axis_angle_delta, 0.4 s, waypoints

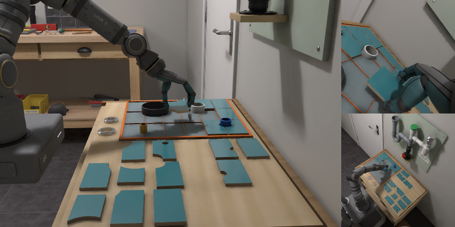R 514 196 81, 11 -3 -99, 99 0 11, 51, tips 13 6 104, 17 70 105, 3 70 105. Base. Camera 432 -878 406, 5 95 -31, 100 -6 0

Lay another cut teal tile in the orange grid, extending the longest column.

position: -1.2 14.3 -0.3; rotation: -0.15 -0.98 0.14 3.0; gripper: 3.6; thumb: 0.1 1.9 -0.2; index: 0.0 -1.2 -0.1; middle: 0.0 -0.6 -0.1
base: 0.0 0.0 0.0
